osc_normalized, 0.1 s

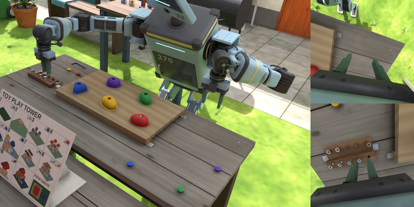R 538 -523 880, 0 1 -100, 9 100 1, 24. L 380 336 955, 0 0 -100, 0 100 0, 62. Base. Camera 1549 665 1684, -75 -39 -54, -51 85 9

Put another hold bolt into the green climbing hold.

[0.011, -0.024, -0.019, 0.000, 0.000, 0.000, 0.56, 0.000, 0.000, 0.000, 0.000, 0.000, 0.000, -0.12, 0.000, 0.000, 0.000]
